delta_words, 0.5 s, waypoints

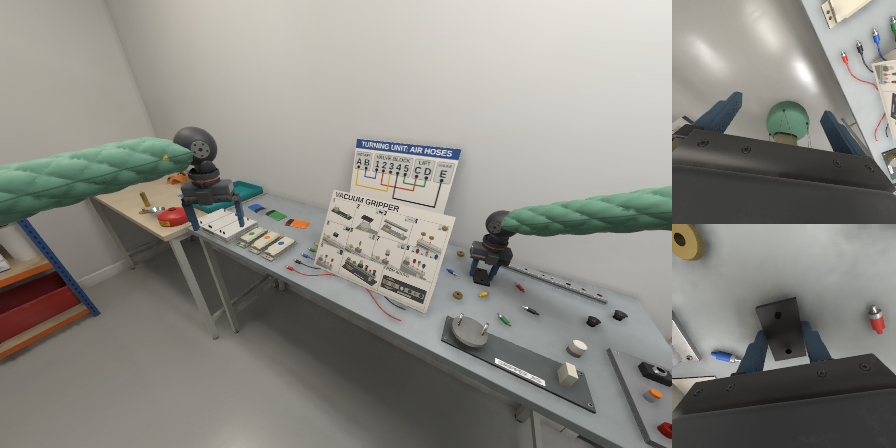R 522 560 608, 0 100 0, 91 0 -40, 47. L -328 313 545, 0 100 0, 99 0 16, 110. Base. Camera 573, 0 50 87, 100 0 0

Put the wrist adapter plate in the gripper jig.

R left 1 up 13 near 2 tipaway 0 close 10 L right 0 tipaway 0 B500500500
